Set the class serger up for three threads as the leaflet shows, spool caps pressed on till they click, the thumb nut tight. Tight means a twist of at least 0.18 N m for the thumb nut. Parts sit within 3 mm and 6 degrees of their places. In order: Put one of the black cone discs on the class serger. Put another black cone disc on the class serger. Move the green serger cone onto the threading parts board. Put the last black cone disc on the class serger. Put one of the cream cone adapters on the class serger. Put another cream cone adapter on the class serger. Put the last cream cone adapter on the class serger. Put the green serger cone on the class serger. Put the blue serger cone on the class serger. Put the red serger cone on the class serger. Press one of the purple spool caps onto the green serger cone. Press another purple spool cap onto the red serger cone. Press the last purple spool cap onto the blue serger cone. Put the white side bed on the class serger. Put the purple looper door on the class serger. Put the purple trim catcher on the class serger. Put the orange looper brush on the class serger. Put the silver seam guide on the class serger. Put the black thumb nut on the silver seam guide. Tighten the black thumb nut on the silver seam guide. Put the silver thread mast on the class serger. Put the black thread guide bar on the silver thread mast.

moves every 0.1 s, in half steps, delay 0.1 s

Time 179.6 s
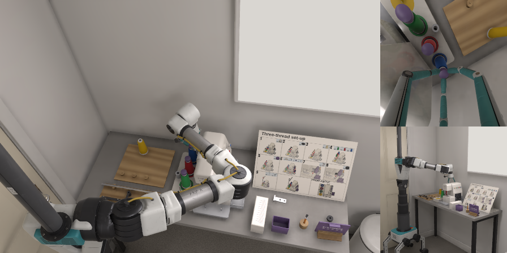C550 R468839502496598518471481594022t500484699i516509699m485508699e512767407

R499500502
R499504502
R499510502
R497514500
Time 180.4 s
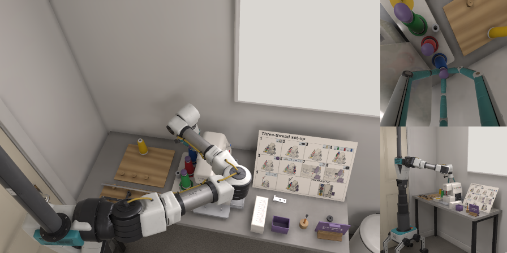C550 R468840502496598519471481594022t500483699i517509699m486508699e512767407

hold
Rt500508498i490495497m509495497
R499508502t500501500i499500500m501499500
Rt500499500i501501500m499500500
Rt500499500i501501500m499501500
Rt500499500i501501500m498501500
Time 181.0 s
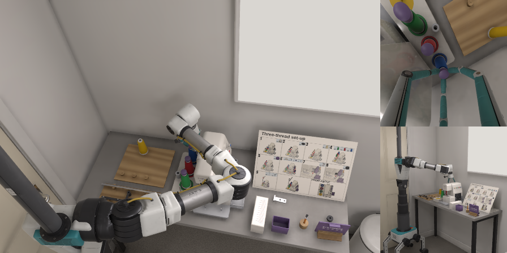C550 R468841502496598518471481594025t500482700i518509699m485508699e511768407

Rt500499500i502501500m497502500
Rt500494500i504503500m494503500
R497498497t500493499i503502500m495503500
Rt500496500
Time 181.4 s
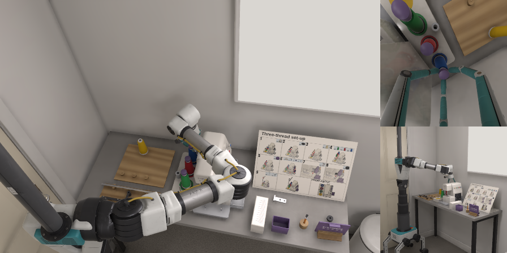C550 R468842503496598519471481594031t500478700i520511699m481511699e511768407

R498490496t500498500i502502500m497502500
R497470497t500493500i507504500m493504500
R496442499t500488500i511507500m489507500
R490404502496500499500t500484500i514508500m486508500
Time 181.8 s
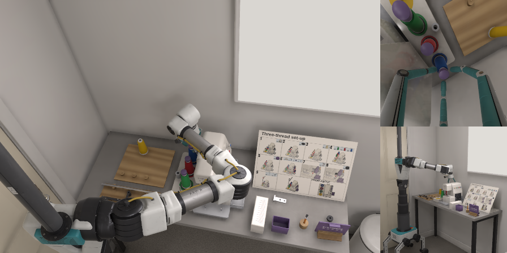C550 R468840502496598519471481594044t500471699i525514699m475514699e512767407

R487376507491500498500t500484500i515509500m485509500
R488356506484500497500t500484500i515509500m485509500
R491358495478500495500t500484500i515509500m485509500e477452554
R492378468477500494500t500483500i515508500m485508500e485452537
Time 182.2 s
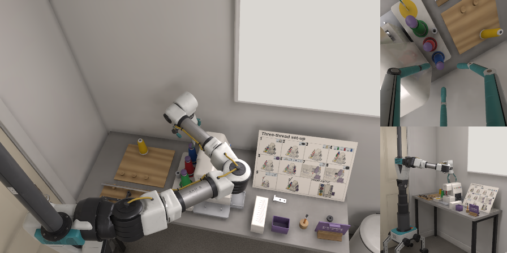C550 R467823503497599515471485595087t500450699i543525699m457525700e510763411

R492414447478500495500t500483500i515508500m485508500
R492460440484500495500t500483500i515508500m485508500
R493492451490500497500t500484500i514509500m485509500
R496506471t500484500i514509500m486509500
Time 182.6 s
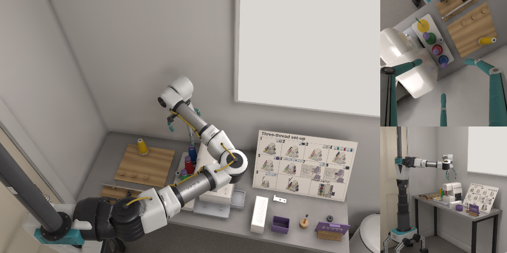C550 R466807496499600503471496596133t500427700i563536700m437536700e509756415

R496506486496500499500t500484500i514508500m486509500
Rt500488500i511506500m490506500
hold
hold
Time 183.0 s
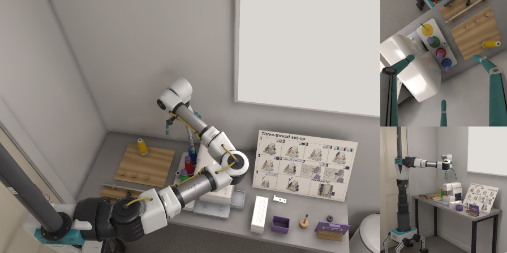C550 R466808493500600501471500596175t500405700i582547699m418548700e509756414

hold
B498496500
B492488500
B485477499
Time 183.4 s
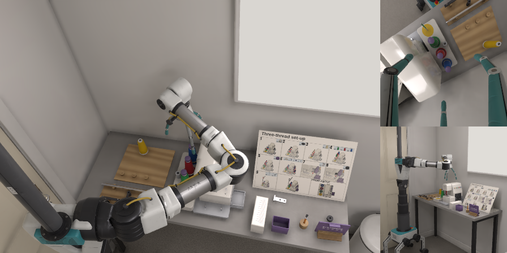C550 R466808492501600500471500596175t500403700i584548700m417548700e510756414

B479465499
B474456499
B469450499
B466446499
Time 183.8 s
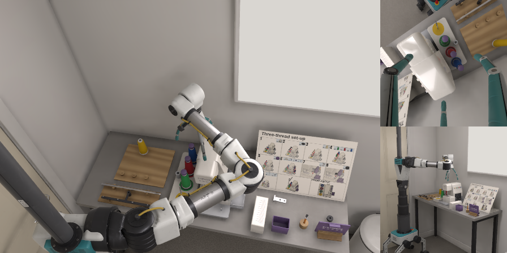C550 R481808482501600500471500596175t500403700i584548700m417548700e523756404

B465445498
B466446498
B468450498
B471455499
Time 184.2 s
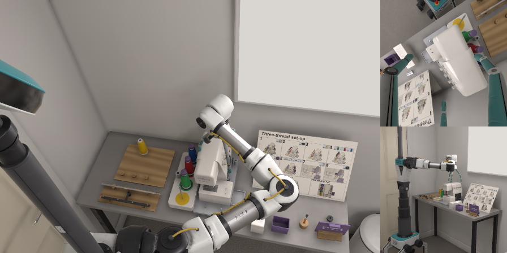C550 R506809465500600500472500596175t500403700i584548700m417548700e545756388

B476463499
B483472499
B490483499
hold
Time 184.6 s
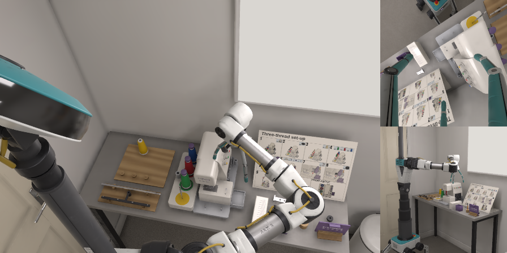C550 R520809455500600501472499596175t500403700i584548700m417548700e560756378

hold
hold
hold
hold
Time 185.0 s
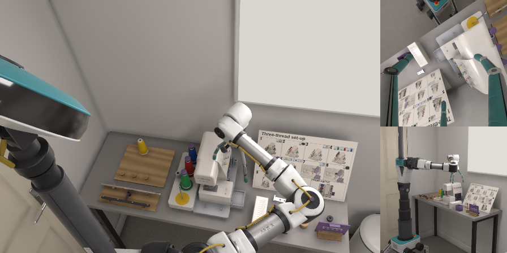C550 R518808455501600500472500596175t500403700i584548700m417548700e562756377

hold
hold
hold
hold
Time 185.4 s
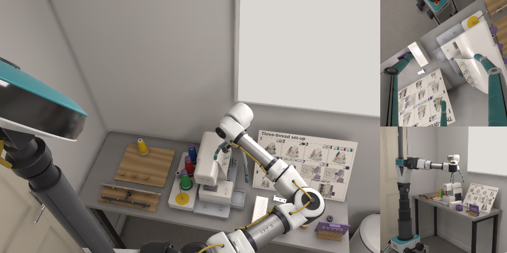C550 R520808455500600500472500596175t500403700i584548700m417548700e562756376

hold
R509508492
R523524485
R540550476500502500500
R551570469
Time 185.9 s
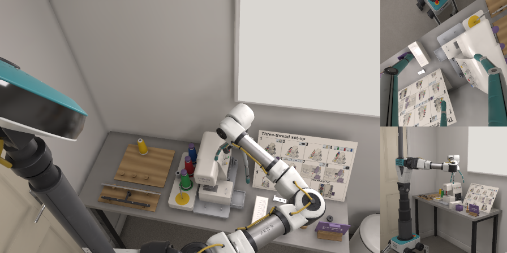C550 R521810454500600500472500596175t500403700i584548700m417548700e563757375

R550592463
R541602459500502500500
R518606445
R498604429500504500500
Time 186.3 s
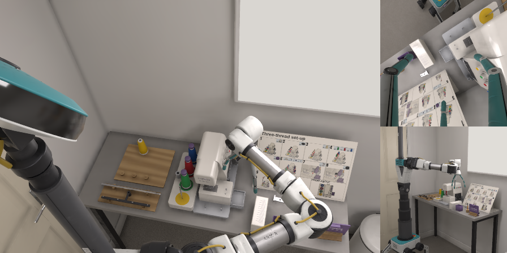C550 R529824449500600500473500596175t500403700i584548700m417548700e567760366

R494602415
R499600409
R507594418
R512584435
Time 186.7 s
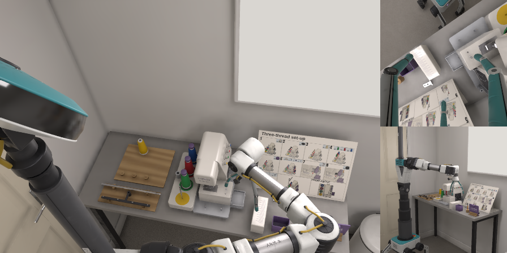C550 R530842437500600500475500597175t500403700i584548700m417548700e571762355

R510570459
R505554478
R502532491
R498514496
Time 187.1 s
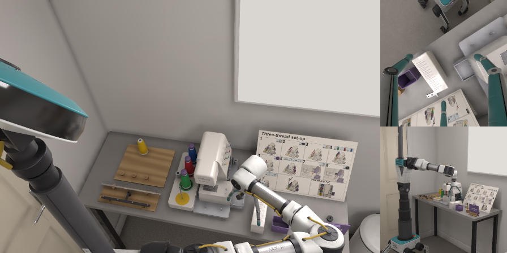C550 R532854428500600500475500597175t500403700i584548700m417548700e572763348

hold
hold
hold
R495512496499500502500
R493526497
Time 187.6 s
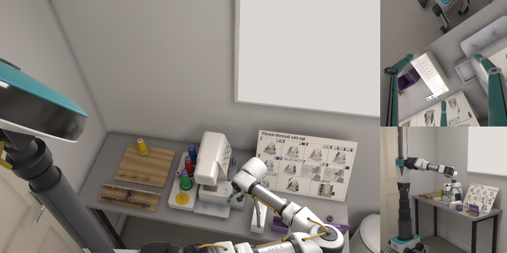C550 R532857428500600500475500597175t500403700i584548700m417548700e572764348

R493538497
R494538498
R497526497500502500500e499502504
hold
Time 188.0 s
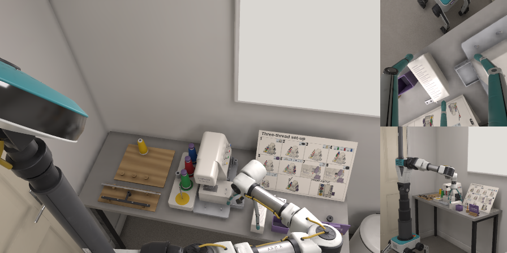C550 R531862428499600499475501597175t500403700i584548700m417548700e571766349

hold
hold
hold
Rt500502499m501499499
Rt500503500m503498500
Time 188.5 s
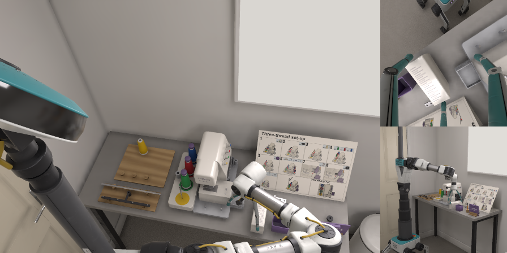C550 R531864428499600499476501597175t500405699i584548700m418547700e571765350

Rt500505500m504497500
Rt500507501m506496501
Rt500507500m506497500
Rt500508500m506497500
Rt500509501m507495501
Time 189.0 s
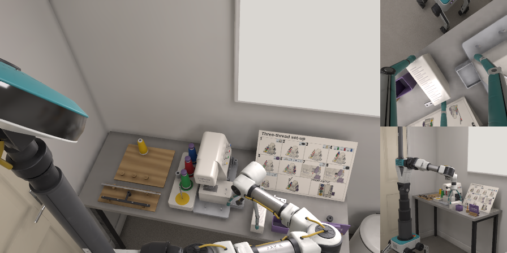C550 R531864428499600499476501597170t500412699i584548700m424545699e571765350

Rt500512501m507493501
Rt500515502
Rt500515502m508492502
Rt500511502m511489503
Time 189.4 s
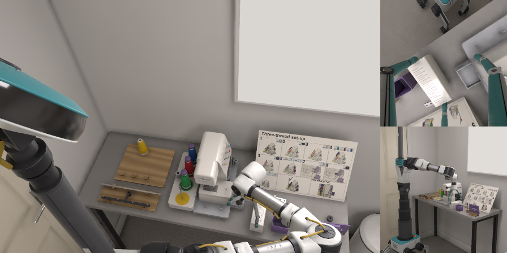C550 R531864428499600499475501597167t500418699i584548700m422549697e571765350

Rt500508502m512487504
hold
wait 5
R499474492500492500500
R499454482500482500500
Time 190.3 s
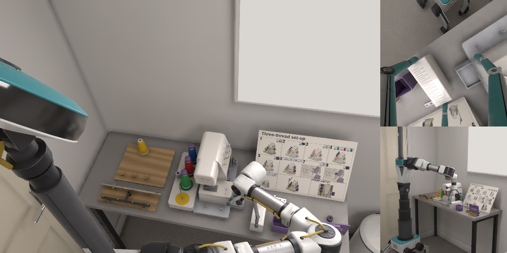C550 R531864428499600499475501597167t500418699i584548700m423549698e571765350

R497438459501462498500
R492438434501444498500
R477452417501430498500
R460466413500422500500
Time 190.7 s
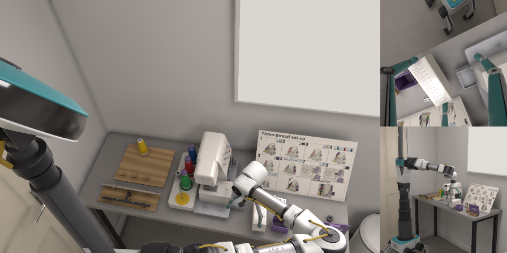C550 R531856422499600499459500591167t500418699i584548700m423549698e573761344

R440484428498418499500
R425492447498418499500
R414498469498418499500
R409500488498418499500
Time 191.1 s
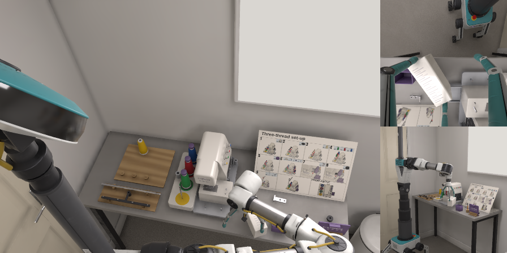C550 R523852410500600500423500564167t500418699i584548700m423549698e574758338

R408500508498418499500
R406498524500418500500
R405494541500418500500e472542588
R406490552500418500500e465538598
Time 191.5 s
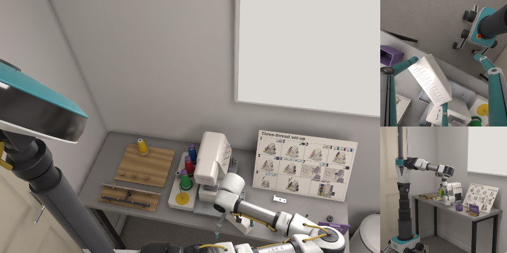C550 R509853410501600499402501521167t500418699i584548700m423549698e572765348

R411486562501428498500e459532601
R420486564501442498500
R439492553501464498500
R460500537
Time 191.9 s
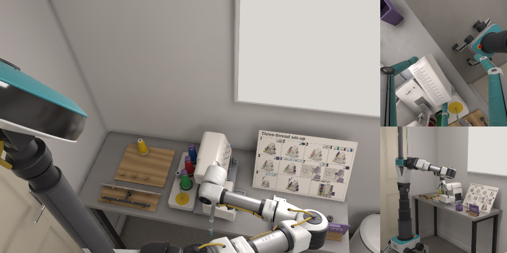C550 R494852420501600500402501479167t500418699i584548700m423549698e565771365

R479504519
R492502507503498500500
hold
hold
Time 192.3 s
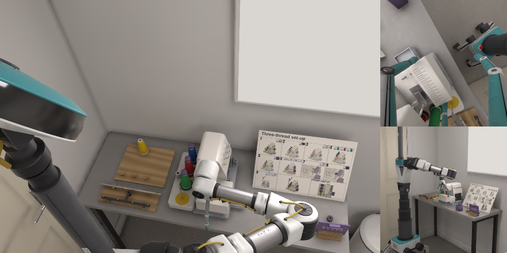C550 R489852425502600500404502471167t500418699i584548700m423549698e561773372

hold
hold
R498502499
R497506497
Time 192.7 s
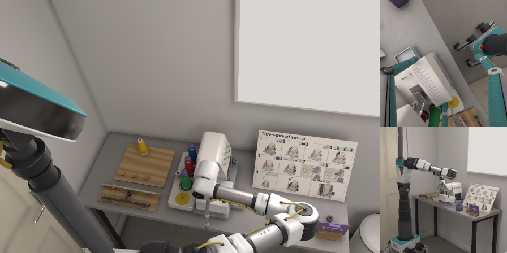C550 R489852425502600500404502471167t500418699i584548700m423549698e562773371

R496510499502500501500
R496510499
R497512500
R498512499
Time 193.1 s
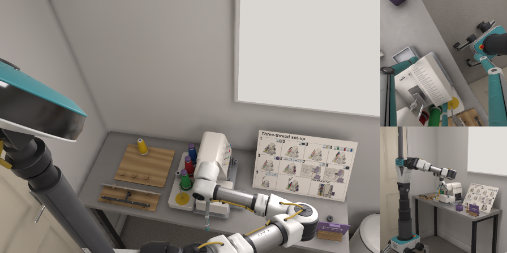C550 R489854425501600501404501471167t500418699i584548700m423549698e561774371

R498512499
R497512497
R497512497
R497512497
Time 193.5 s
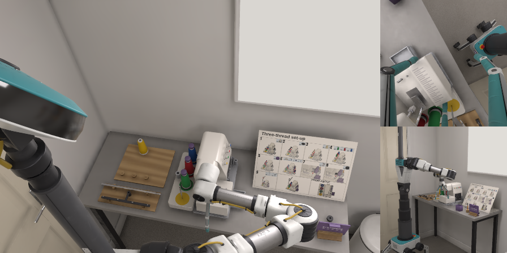C550 R489857425501600501404501471167t500418699i584548700m424549698e561775371

R498512499
R497510497
R497506497
hold
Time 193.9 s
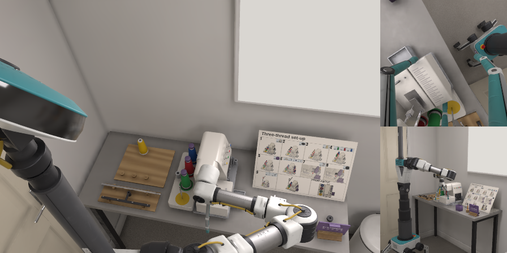C550 R489859425501600501404501471167t500418699i584548700m424549698e561776371

R498496499
hold
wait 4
Rt500505501m506493502
Rt500501500m500499500
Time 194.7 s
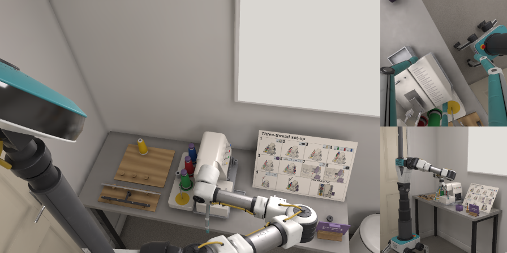C550 R489859425501600501404502471167t500418699i584548700m424549698e561776371

Rt500499500m499500500
R498494499t500498500m498500500
R498486499t500498500m498500500
R498474499t500498500m498501500
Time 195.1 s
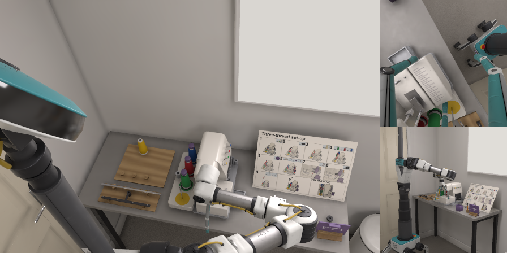C550 R489859425501600501404501471170t500415699i584548700m422550697e561776371

R498468499t500489500m494502501
R497468497m496500501
R498478499m498497502
hold
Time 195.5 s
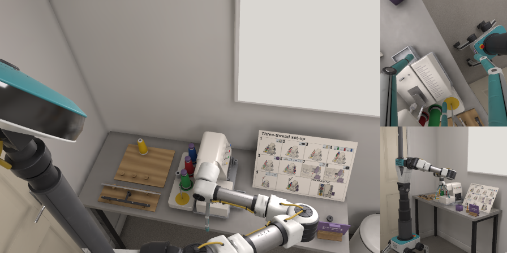C550 R489854425501600501404501471175t500404699i584548700m416551698e562775371

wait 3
Rm500499500
R497498497
hold
hold
R512484494t500507500i495497500m505497500
R533470491t500512500i490494500m510495500
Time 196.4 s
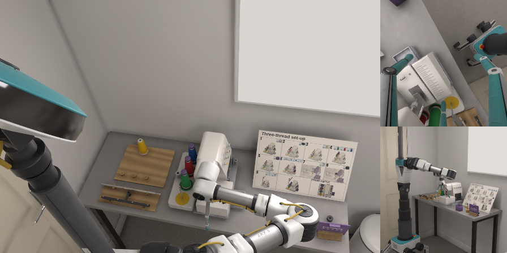C550 R489854425501600501404501471175t500404699i583548700m417548700e562774371

R567454485t500513500i490494500m510494500
R597448478t500513500i491495499m510495499
R623446476t500513500i490495500m510494500
R639448474501504498500t500513500i490494500m510494500
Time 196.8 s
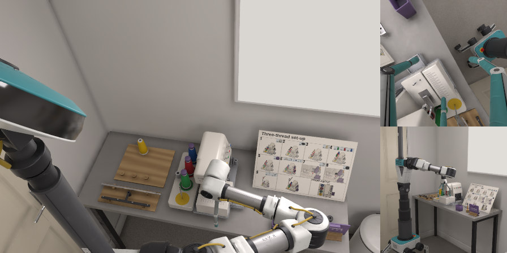C550 R501847423501600501404501471145t500423699i569540699m431540699e567769363

R648452473507512498500t500513500i489494500m511494500
R649458472515522497500t500513500i490494500m510494500
R650466470523532498500t500513500i490494500m510494500
R652470469527538499500t500512500i490494500m511494500
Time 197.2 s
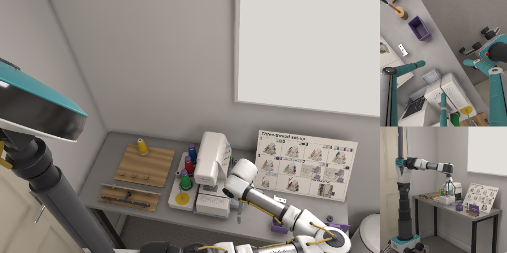C550 R525840419502600506402503478112t500441699i556532699m444532699e574757342

R653476470530542501500t500512500i490494500m511494500
R653480470532546502500t500512500i490494500m511494500e486426352
R655482468533548504500t500505500i490494500m510494500e476436367
R653486467535550508500t500505500i490494500m509495500e470446378
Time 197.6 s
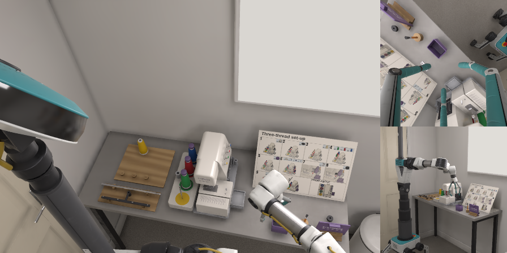C550 R551836415504598521400504503081t500457699i543525699m458524699e574744318

R654490465536550509500t500509499i490494499m510494499e467452391
R654494465537548512500t500502500i499500500m501499500e467464404
R654498463536546513500t500499500i500500501m499500500e471478422
R655502461534544515500i501501501
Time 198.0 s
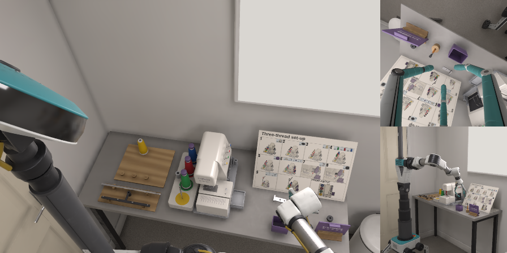C550 R577835412507592539405494531065t500462699i535520699m466519699e570735299

R654506460534540515500
R650514462533536514500
R631528465528530513500e499518492
R608540472522524510500
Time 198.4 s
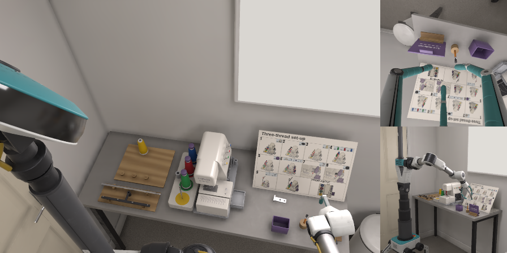C550 R603836406509584554415478549067t500460699i535520700m465520699e566733290

R569548481515516507500
R534548489507510503500
R511532496
R500516497
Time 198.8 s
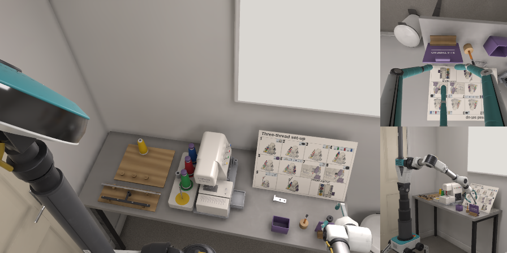C550 R615844403511579560421470554067t500460699i535520700m465520699e567737291

R496504499
hold
R494498501500500500500
hold
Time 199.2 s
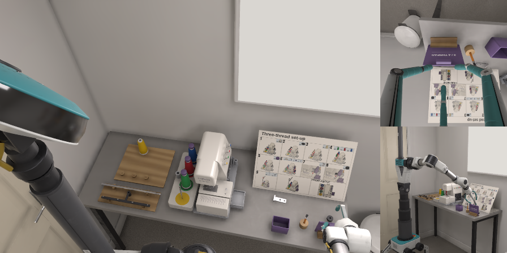C550 R615845403511579560421470554067t500460699i535520700m465520699e567737292

hold
hold
Rm511494501
Rm519489496
Rm519489496
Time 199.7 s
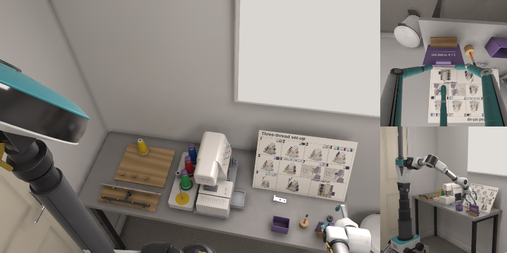C550 R615845403511579560422470554066t500460699i535520700m467519700e567737292

Rm518490494
Rm518490493
Rm517490492
Rm517490491
